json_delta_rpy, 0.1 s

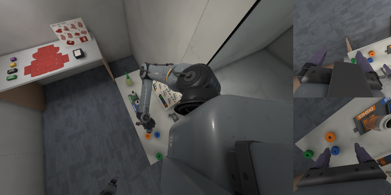R 173 -170 172, 0 0 -100, 26 -97 0, 76. L 315 235 314, 0 0 -100, 0 -100 0, 94. Base. Head -80 66. Camera 170 -58 1073, 7 -40 -91, -98 -18 0

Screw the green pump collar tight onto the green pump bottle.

{"right": {"position": {"x": -11.4, "y": 18.2, "z": -6.9}, "rotation": {"roll": 0.0, "pitch": 0.0, "yaw": -0.7}}}
